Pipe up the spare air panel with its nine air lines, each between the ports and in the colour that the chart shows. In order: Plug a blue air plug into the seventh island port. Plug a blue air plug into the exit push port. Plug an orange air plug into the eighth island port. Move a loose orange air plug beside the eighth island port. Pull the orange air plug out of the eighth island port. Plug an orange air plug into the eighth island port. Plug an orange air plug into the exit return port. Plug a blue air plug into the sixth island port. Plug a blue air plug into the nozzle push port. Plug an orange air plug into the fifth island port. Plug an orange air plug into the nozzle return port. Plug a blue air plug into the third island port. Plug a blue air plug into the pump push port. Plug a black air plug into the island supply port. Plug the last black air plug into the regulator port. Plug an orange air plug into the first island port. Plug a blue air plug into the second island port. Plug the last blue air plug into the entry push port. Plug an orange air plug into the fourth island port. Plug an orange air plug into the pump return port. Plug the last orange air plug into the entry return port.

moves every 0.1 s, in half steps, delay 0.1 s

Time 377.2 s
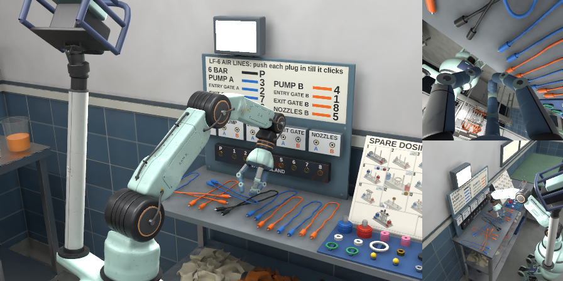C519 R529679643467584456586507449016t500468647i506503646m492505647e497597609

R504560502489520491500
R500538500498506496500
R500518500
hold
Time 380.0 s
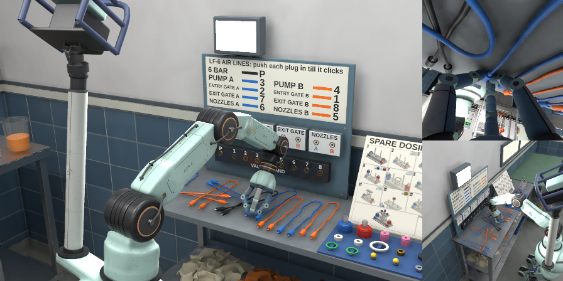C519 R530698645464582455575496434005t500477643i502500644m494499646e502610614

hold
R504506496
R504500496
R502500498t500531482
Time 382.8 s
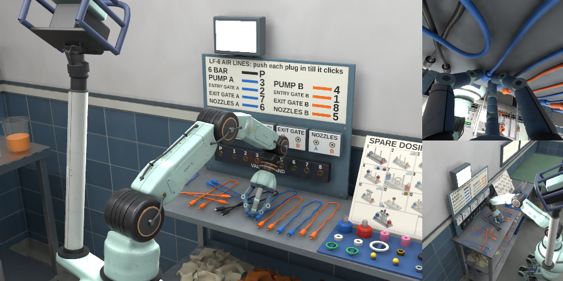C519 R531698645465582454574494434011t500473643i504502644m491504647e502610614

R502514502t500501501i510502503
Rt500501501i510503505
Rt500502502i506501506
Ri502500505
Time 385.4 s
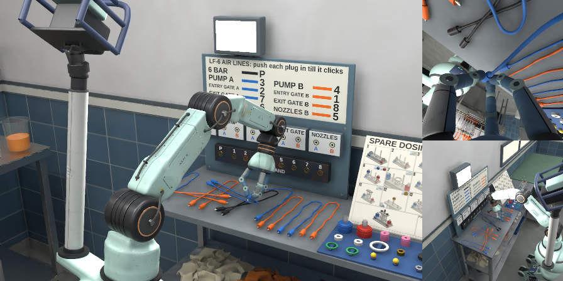C519 R531681646472590466592516465005t500477643i501500644m492500646e496595607

R526462513537434506500t500530482i464480456m541481453
R532470517535434504500t500530482i463479456m542480453
R534476517532434501500
R532480519532432497500
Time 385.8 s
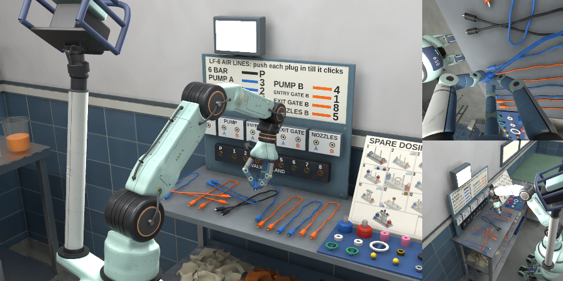C519 R536673649481596480596522518004t500478643i501501644m492500646e493587601

R530482517532430495500t500528484i466480460m541481456
R532484517529428491500t500523488i470482469m537484465
R532486515525430489500i469482468
R532488517525430485500t500527485i467480462m540482459
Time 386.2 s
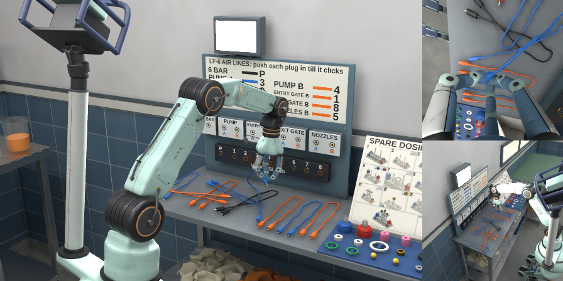C519 R544669654493600498569507572005t500478643i501501644m492500646e491582596

R530488515522430484500t500530482i464479456m542480453
R529490513520430482500
R529492513518432478500
R529494513518432476500
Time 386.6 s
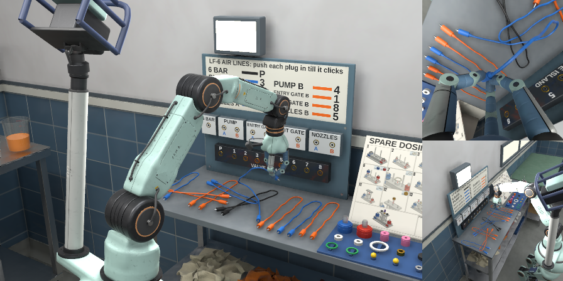C519 R550666657502599511530489595004t500478643i500501644m492500646e490579593

R527494513515434474500
R529496513513434471500
R531500513511436469500
R534502515511436467500
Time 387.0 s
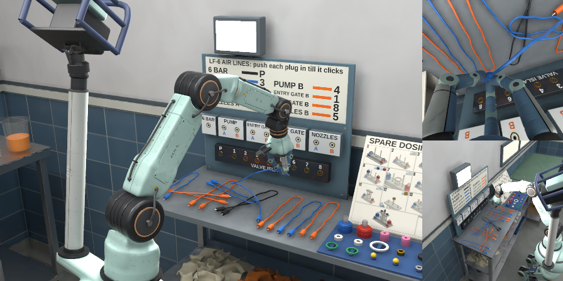C519 R558665661513595527472477593004t500478643i500501644m492500646e489577590

R534506517508440465500
R534510519506442463500
R529520523504446463500
R527530527504450463500
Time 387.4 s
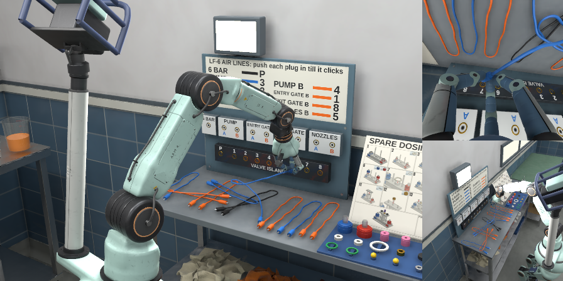C519 R565667665522589541430486570004t500478643i500501644m492500646e491578590

R528538539503462472500
R531538545500476482500
R524528540501488490500
R517512528
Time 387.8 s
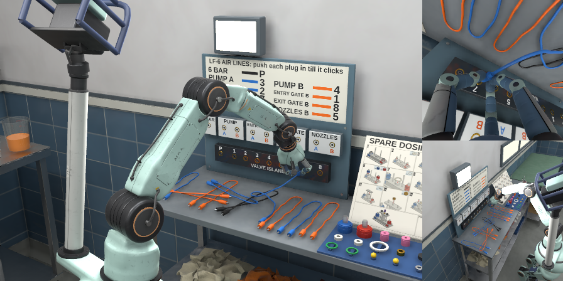C519 R572674674527584548413500550004t500478643i500501644m492500646e496585595

R507502513t500528484i466480460m541482456
R502502504t500523489i470482469m537484466
Rt500520491i473484473m534485470
hold
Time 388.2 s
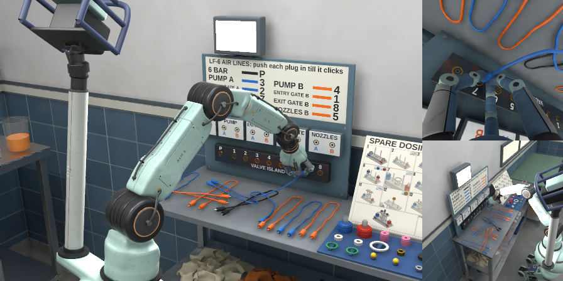C519 R574675677528583548413500550005t500478643i500501644m492500646e497586596

hold
R505498508498496502500t500521490
R511498513496492502500
R511500513496494502500
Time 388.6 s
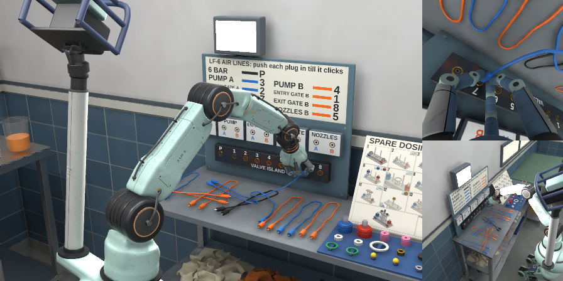C519 R574675678526584548412500548005t500477644i500500644m491500646e499588597

R507502511
R505500512
R507500509
R507502509t500523488i471483470m536485467
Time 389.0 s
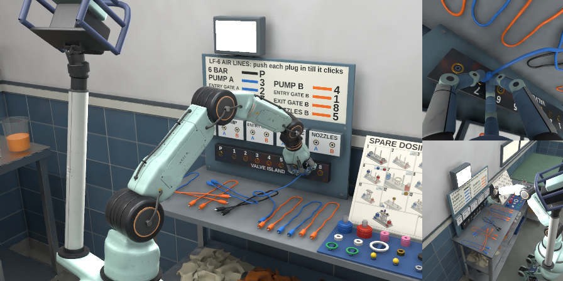C519 R576675680524585548411500546005t500477644i500500644m492499646e500591598

R507502511t500526485i468481464m539483461
Rt500529482i465480459m541481455
Rt500530481i464479456m542481452
Rt500530482
